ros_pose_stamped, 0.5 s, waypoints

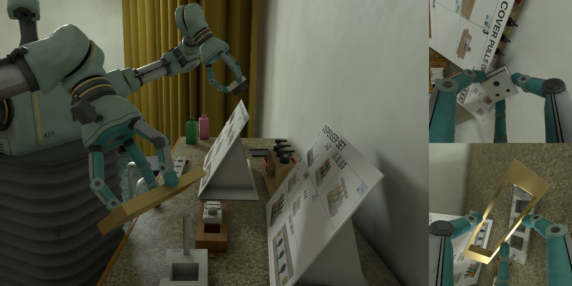R 604 -298 246, 63 -9 -77, -77 4 -64, 65, tips 0 -39 147, 32 27 149, -32 27 149. L 514 309 360, 60 11 -79, 22 93 30, 47, tips 0 27 145, 29 -17 146, -29 -17 146. Base. Camera 851 -658 430, -37 89 -25, 92 39 1
right_pose: {position: {x: 0.6045, y: -0.2978, z: 0.2462}, orientation: {x: -0.640, y: 0.690, z: -0.263, w: 0.213}}
right_gripper: {position: 0.0654}
right_thumb: {thumb_x: 0.0000, thumb_y: -0.0388, thumb_z: 0.1474}
right_index: {index_x: 0.0319, index_y: 0.0270, index_z: 0.1486}
right_middle: {middle_x: -0.0317, middle_y: 0.0269, middle_z: 0.1488}
left_pose: {position: {x: 0.5140, y: 0.3092, z: 0.3603}, orientation: {x: 0.153, y: 0.934, z: 0.110, w: 0.305}}
left_gripper: {position: 0.0468}
left_thumb: {thumb_x: 0.0000, thumb_y: 0.0269, thumb_z: 0.1450}
left_index: {index_x: 0.0291, index_y: -0.0168, index_z: 0.1464}
left_middle: {middle_x: -0.0291, middle_y: -0.0170, middle_z: 0.1464}
base: {forward: 0.0000, left: 0.0000, turn_left: 0.000}

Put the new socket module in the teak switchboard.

right_pose: {position: {x: 0.6044, y: -0.2982, z: 0.2462}, orientation: {x: -0.640, y: 0.690, z: -0.263, w: 0.213}}
right_gripper: {position: 0.0499}
right_thumb: {thumb_x: 0.0000, thumb_y: -0.0089, thumb_z: 0.1370}
right_index: {index_x: 0.0238, index_y: 0.0099, index_z: 0.1459}
right_middle: {middle_x: -0.0237, middle_y: 0.0099, middle_z: 0.1460}
left_pose: {position: {x: 0.5273, y: 0.2106, z: 0.3391}, orientation: {x: 0.452, y: 0.840, z: 0.135, w: 0.268}}
left_gripper: {position: 0.0319}
left_thumb: {thumb_x: 0.0000, thumb_y: 0.0221, thumb_z: 0.1440}
left_index: {index_x: 0.0091, index_y: -0.0113, index_z: 0.1394}
left_middle: {middle_x: -0.0091, middle_y: -0.0114, middle_z: 0.1394}
base: {forward: 0.0001, left: 0.0000, turn_left: 0.000}
